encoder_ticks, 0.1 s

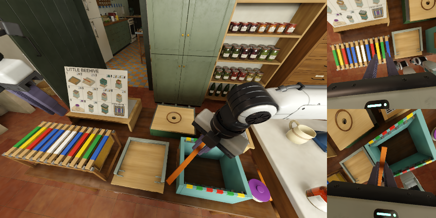R joints 96 48 -93 135 87 -81 -45, 340 -129 265, 14 11 -98, -72 -67 -18, 15. L joints 132 75 -106 117 -76 97 33, 398 341 407, 20 -3 -98, -16 -99 0, 25. Torso joints 379. Base. Camera 152 0 652, 72 0 -69, 0 -100 0
3143,2593,992,3589,3033,1122,1541,15,3554,2897,839,3384,1189,3150,2428,25,379,0,0,2048

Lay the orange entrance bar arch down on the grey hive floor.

3135,2434,991,3539,3024,1102,1749,0,3553,2899,838,3384,1188,3149,2427,25,380,0,0,2048
